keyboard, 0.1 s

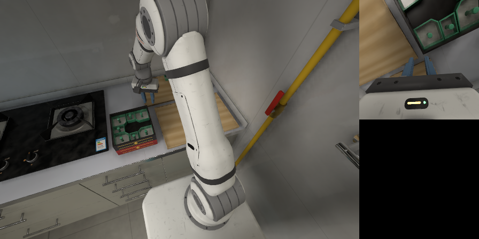R -151 577 549, 0 100 -1, -100 0 7, 28. Base. Camera 688, 0 80 60, 100 0 0

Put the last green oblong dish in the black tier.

> d6 w23 q1
